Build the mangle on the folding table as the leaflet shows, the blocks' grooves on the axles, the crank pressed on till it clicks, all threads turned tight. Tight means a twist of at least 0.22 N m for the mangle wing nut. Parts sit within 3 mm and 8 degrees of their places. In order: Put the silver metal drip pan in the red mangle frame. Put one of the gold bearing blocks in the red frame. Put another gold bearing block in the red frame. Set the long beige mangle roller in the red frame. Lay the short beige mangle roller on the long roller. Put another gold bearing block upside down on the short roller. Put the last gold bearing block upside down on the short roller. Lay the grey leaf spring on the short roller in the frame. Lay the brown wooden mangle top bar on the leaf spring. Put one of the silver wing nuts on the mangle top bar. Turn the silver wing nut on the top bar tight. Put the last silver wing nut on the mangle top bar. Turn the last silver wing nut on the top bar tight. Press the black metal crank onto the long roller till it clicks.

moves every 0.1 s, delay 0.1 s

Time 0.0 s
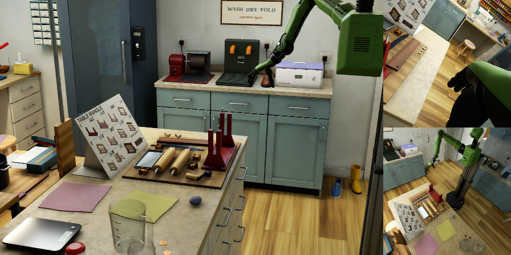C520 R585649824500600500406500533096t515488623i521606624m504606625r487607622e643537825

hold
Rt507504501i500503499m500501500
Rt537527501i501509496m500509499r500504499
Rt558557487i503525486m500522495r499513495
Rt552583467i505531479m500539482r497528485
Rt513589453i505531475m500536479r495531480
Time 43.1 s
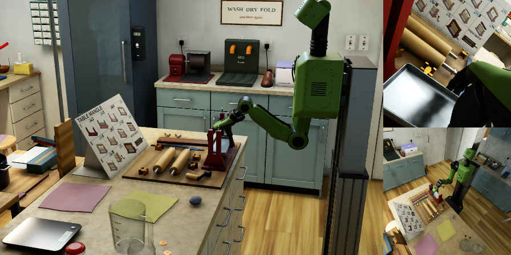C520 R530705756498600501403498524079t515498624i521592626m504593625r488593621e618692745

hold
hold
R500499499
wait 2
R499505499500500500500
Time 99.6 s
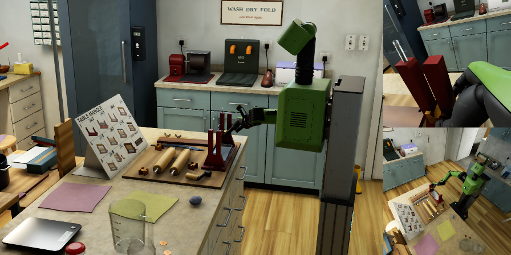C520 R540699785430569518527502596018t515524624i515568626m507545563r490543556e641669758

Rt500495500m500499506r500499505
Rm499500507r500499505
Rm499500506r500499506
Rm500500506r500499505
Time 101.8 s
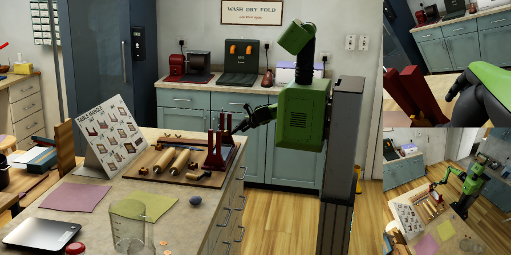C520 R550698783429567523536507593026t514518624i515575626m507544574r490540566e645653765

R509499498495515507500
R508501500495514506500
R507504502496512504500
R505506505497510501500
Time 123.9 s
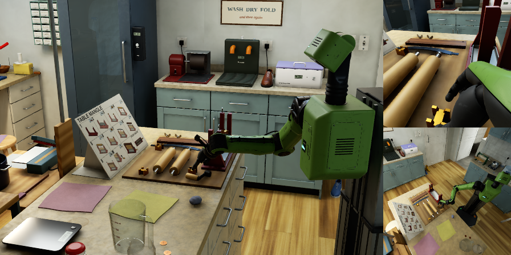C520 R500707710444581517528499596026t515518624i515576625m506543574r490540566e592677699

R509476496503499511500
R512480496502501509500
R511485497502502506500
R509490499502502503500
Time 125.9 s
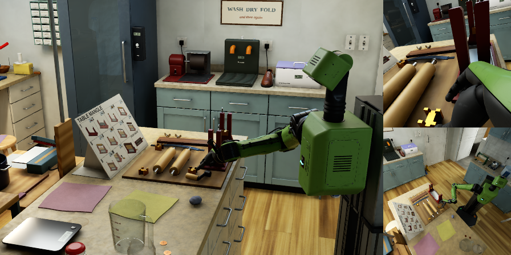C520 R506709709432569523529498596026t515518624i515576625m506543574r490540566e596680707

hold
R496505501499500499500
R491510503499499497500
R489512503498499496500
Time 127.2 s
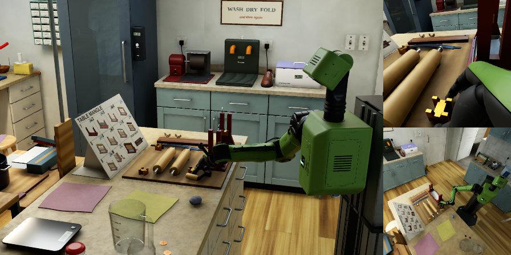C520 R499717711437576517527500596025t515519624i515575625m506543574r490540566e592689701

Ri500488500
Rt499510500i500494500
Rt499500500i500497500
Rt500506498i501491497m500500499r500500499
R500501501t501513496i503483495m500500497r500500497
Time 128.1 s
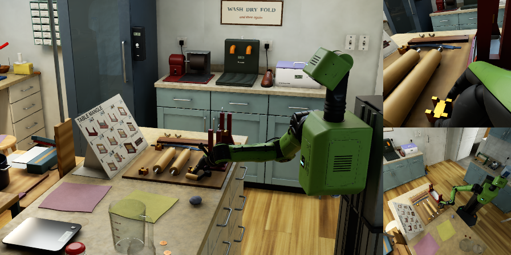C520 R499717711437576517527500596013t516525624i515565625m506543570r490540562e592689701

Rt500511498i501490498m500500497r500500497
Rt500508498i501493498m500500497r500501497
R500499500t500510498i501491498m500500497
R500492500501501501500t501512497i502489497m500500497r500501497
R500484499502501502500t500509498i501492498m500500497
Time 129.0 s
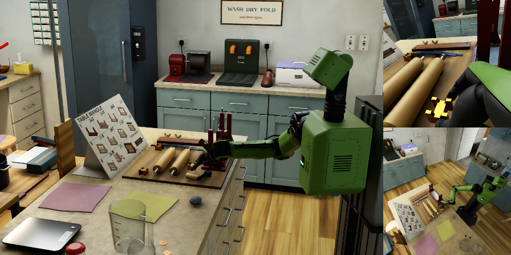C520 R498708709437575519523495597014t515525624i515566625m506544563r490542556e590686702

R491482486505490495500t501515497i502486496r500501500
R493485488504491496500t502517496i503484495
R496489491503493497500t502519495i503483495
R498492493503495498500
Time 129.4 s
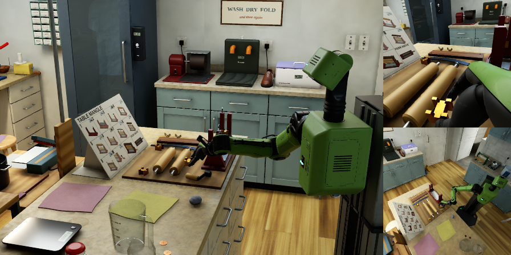C520 R495701704440578515509488599014t515526624i515565625m506545563r490543556e586687701

R499496496
Ri502482494
R500500499500500500500
hold
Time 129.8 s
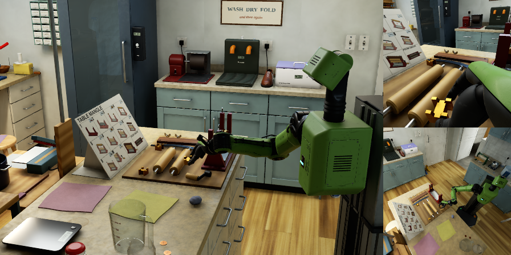C520 R494700702440579514505486599014t515526624i515565625m506545562r490543556e586687701

R500499499
R500496500
R500491500e499492500
R500484500e500484500
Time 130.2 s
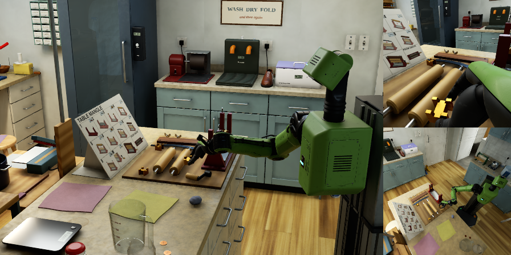C520 R494699702440579515505486599014t515526624i515565625m506545562r490543556e586686701

R500478499e500479500
R501474499e498478500
R501472500e498477500
R500474501e499476500
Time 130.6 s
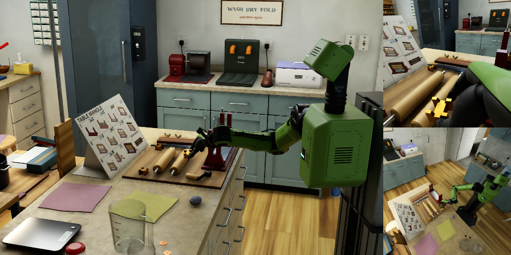C520 R494689702440579515505486599014t515526624i515565625m506545562r490543556e585676701

R500475500e499477500
R501477500e500477500
R501476500e500477500
R500477500e500477500
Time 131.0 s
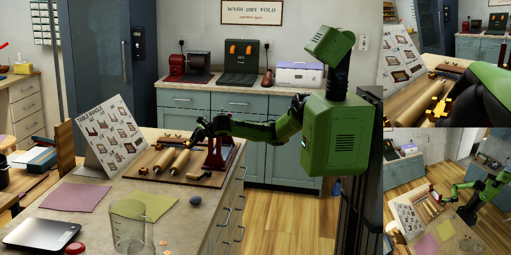C520 R494679702440579515506485599014t515526624i515565625m506545562r490543556e585666701

R500477500e500477500
R501476500e500477500
R501476500e500477500
R500476500e500477500
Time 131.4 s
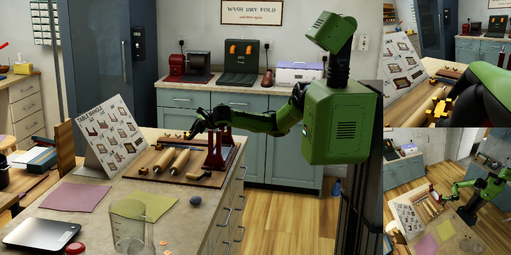C520 R494669702440579515506485599014t515526624i515565625m506545562r490543556e585656701

R500478500e501478500
R500482500e502478500
R501489500e503485500
R501495500e501493500
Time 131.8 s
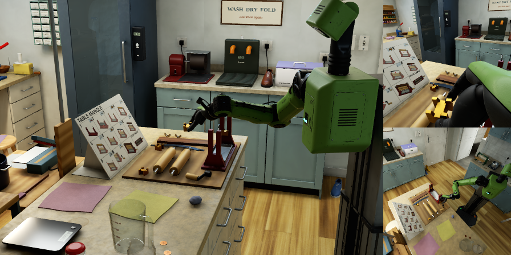C520 R494661702440579515505486599014t515526624i515565625m506545562r490543556e586648701

hold
hold
B500500498
B500500489
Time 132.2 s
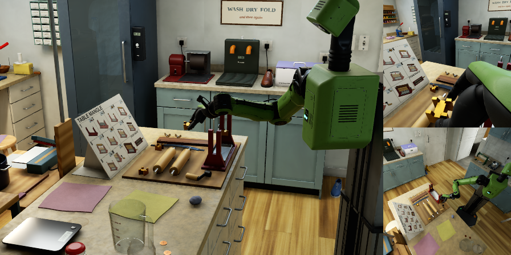C520 R494661702440579515505486599014t515526624i515565625m506545562r490543556e586647701

B500500473
B500500455
R502500501 B500500442
B500500437
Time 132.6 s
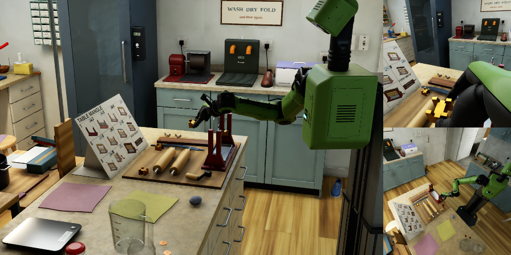C520 R505660713442579520514486598014t515526624i515565625m506545562r490543556e599647705

B500500440
B500500450
B500500466
R499499499 B500500485
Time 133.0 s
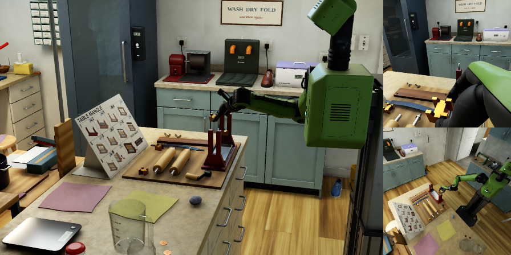C520 R527661730446579529530486594014t515526624i515565625m506545562r490543556e616647706

R498499499
hold
hold
hold
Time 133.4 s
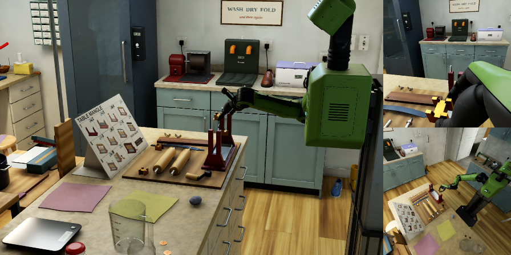C520 R528660731446579530531486594014t515526624i515565625m506545562r490543556e616648706

hold
R496500494499498502500
R492502488498496504500
R491505485497496507500
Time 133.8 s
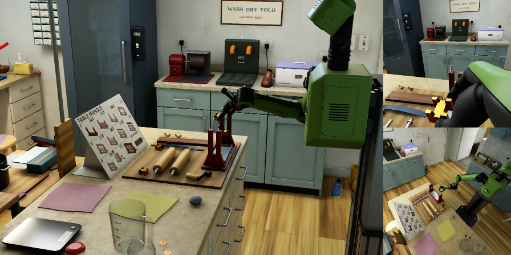C520 R527661730444578528530487595014t515526624i515565625m506545562r490543556e616649705

R491508486495497509500
R495511490495499507500
R500512494496501504500
R501508497497501502500
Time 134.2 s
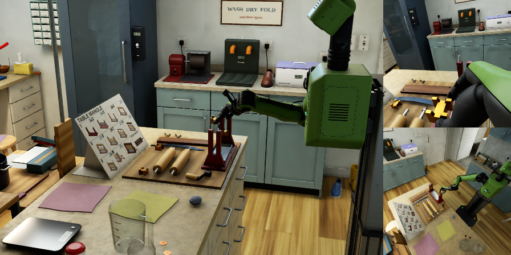C520 R524664725436574521527496596014t515526624i515565625m506545562r490543556e618651703

hold
R500500499
hold
R500500500
R500506500
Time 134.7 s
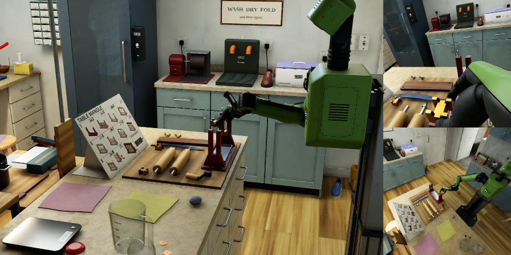C520 R524666724435573521528498596014t515526624i515565625m506545562r490543556e618652703

R500512500498499500500
R500513500
R500510500499499500500
R500506501
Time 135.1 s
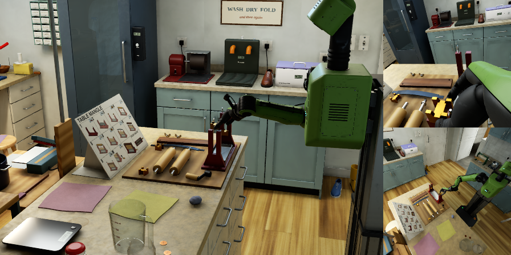C520 R524670725435574518527500596014t515526624i515565625m506545562r490543556e620653702

R500503501
R500501500
R500500499
R500500498500500500500
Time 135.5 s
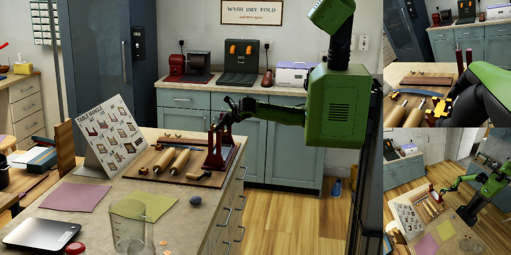C520 R524671725435574518527500596014t516526624i515565625m506545562r490543556e620653702

R499500497
R499500498
R500500500500500500500
R500501501
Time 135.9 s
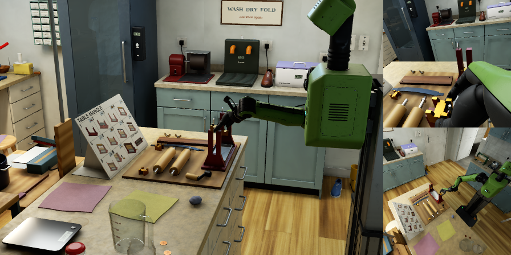C520 R524672724435574517527501596014t515526624i515565625m506545562r490543556e620653701

R500502501
R500502500
R500502499
hold
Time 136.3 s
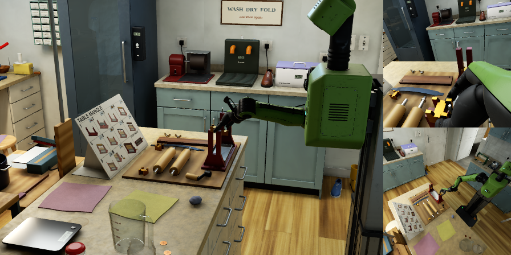C520 R524672725435574517527501596014t515526624i515565625m506545562r490543556e620653701

R500501499500500500500
hold
hold
hold
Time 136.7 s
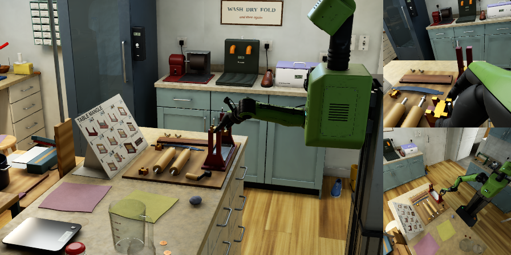C520 R524673725435574517526501596014t515526624i515565625m506545562r490543556e620653701

R500503500e500504500
R500511500e500511500
R500519500e500519500
R500525499e500523499
R500529499e501525498
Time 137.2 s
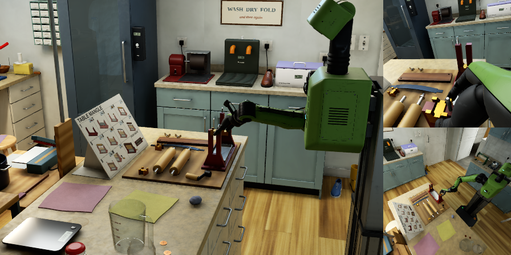C520 R524679725435574517526501596014t515526624i515565625m506545562r490543556e620660701

R500527499e500524498
R500523499e500523499
R499522499e499523499
R499523499e499524499
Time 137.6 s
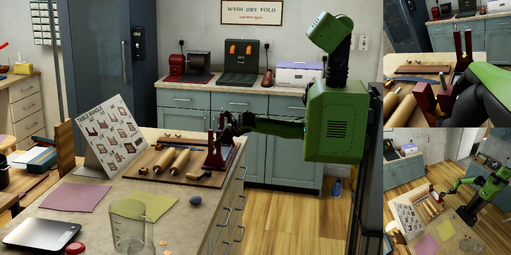C520 R524690725435574516526502596014t515526624i515565625m506545562r490543556e621670701

R500523499e499523499
R500518499e499522501
R500511499e498516501
Re498507500
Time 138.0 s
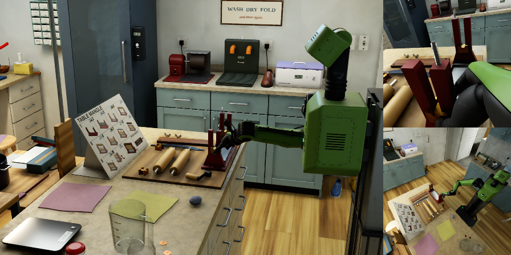C520 R524699725435574517526501596014t515526624i515565625m506545562r490543556e620679701

hold
hold
hold
hold
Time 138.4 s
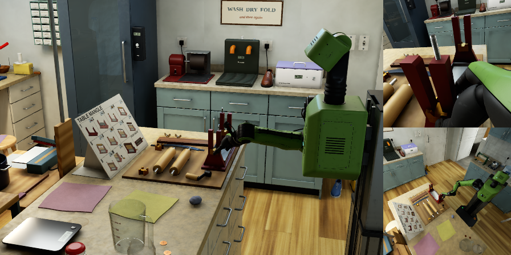C520 R524699724435574517527501596014t515526624i515565625m506545562r490543556e620680701

Rt501510498i501490498
R500500500t500501500i500499500
Rt500499500i500501500
Rt500497500i500502500
Rt500497500i500503500
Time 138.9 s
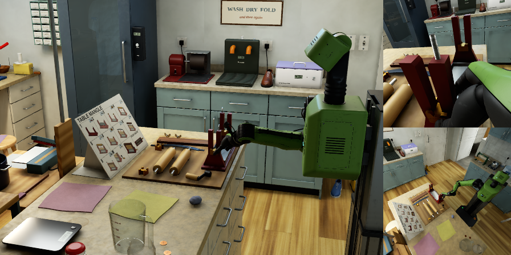C520 R524699725435574517527501596017t515524625i515567626m506545562r490543556e620680701

Rt500493500i500508500m500500502r500499502
Rt500495500m500499507r500499505
Rm500498507r500499505
Rm500499508r500499505
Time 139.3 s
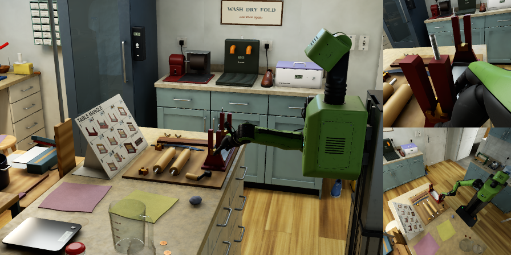C520 R524699725435574517527501596026t515519624i515575626m506544567r490542559e620680701

Rm500500505r500499505
Rm500500504r500499504
Rr500499503
hold
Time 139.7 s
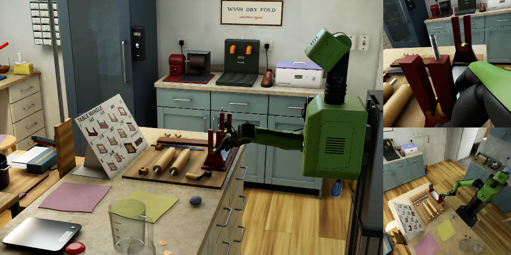C520 R524699725435574517527501596026t515518624i515576626m506543574r490541565e620680701

hold
R505494498501501500500
R510488497502501500500
R512485496503501500500
R511484496503502500500
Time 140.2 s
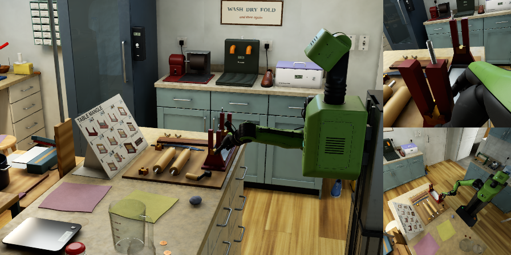C520 R526696724435573520528499596026t515518624i515576626m506543574r490540566e622676704

R506485498503502500500
R502487499
R500492500
R500497500
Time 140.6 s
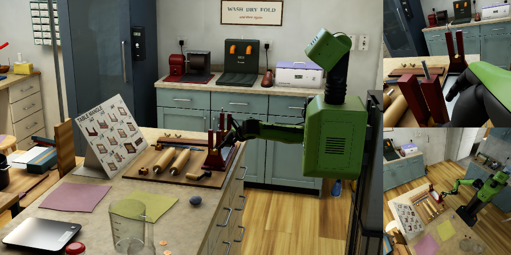C520 R529690723435573523530496595026t515518624i515576626m506543574r490540566e622674706

R500500500500500500500
R500500500
hold
Rt500497501i501504501m500500505
Rt500488501i501514501m499505522
Rt500478500i505520500m498527543
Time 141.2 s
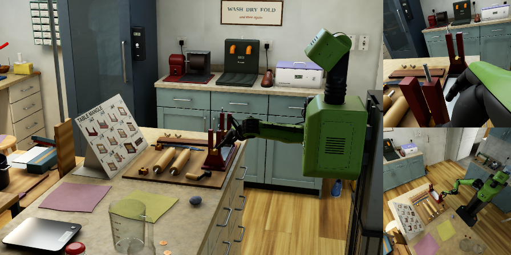C520 R529690723435573524530495595029t515516625i515578626m506543576r490540566e622674706

Rt500474498i506525498m499552545
Rt500480497i506518497m499556529
Ri505510498m502537509
Rm502519500
